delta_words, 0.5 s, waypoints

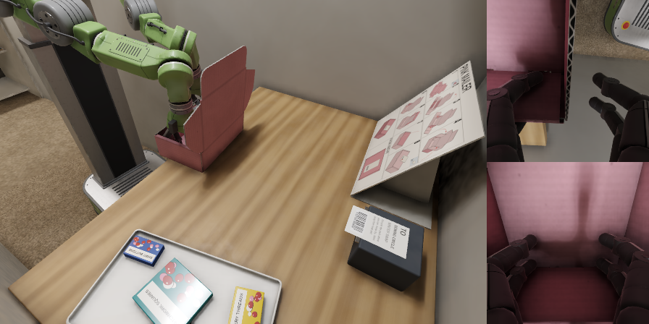R -154 501 579, 0 100 -1, 89 0 -46, 77, tips 19 -46 147, 18 47 147, -18 47 147, -18 -52 147. L -132 483 803, 13 96 24, -89 1 46, 61, tips 18 38 146, 18 -39 147, -18 -39 146, -18 38 147. Base. Camera 1318, 2 68 73, 100 -3 0

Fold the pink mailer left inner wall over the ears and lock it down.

R left 3 down 9 away 1 tipaway 0 close 3i500497500m500497500r500512500 L right 1 down 14 away 1 tipnear 1 tipleft 1 close 1t500500500i500501500m500502501r500500500 B500500500
